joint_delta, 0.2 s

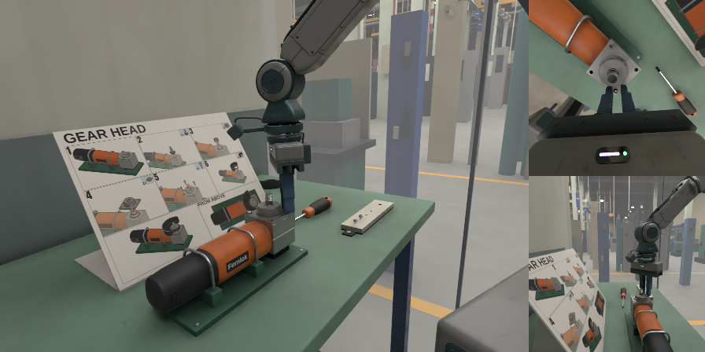R joints -12 26 18 110 -10 47 -31, 474 209 104, -2 0 -100, 91 -41 -2, 14. Torso joints 519. Base. Camera -9 522 313, 85 -47 -25, -49 -87 -6

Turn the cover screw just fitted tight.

R481479500534494476530498 B501500497
